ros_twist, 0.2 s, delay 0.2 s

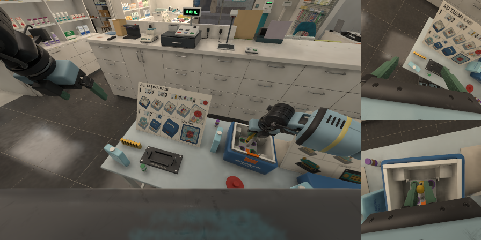R 466 -374 114, 31 -8 -95, -23 -97 1, 17. L 405 298 397, 42 0 -91, -1 -100 0, 110. Base. Head 0 47. Camera 95 0 619, 68 0 -73, 0 -100 0

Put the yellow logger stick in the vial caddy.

right_twist: {linear: {x: -0.003, y: -0.005, z: -0.009}, angular: {x: 0.00, y: 0.00, z: 0.00}}
right_gripper: {position: 0.011}
left_twist: {linear: {x: 0.000, y: 0.000, z: 0.000}, angular: {x: 0.00, y: 0.00, z: 0.00}}
left_gripper: {position: 0.110}
cmd_vel: {linear: {x: 0.000, y: 0.000}, angular: {z: 0.00}}
head: {pan: 0.00, tilt: 0.00}
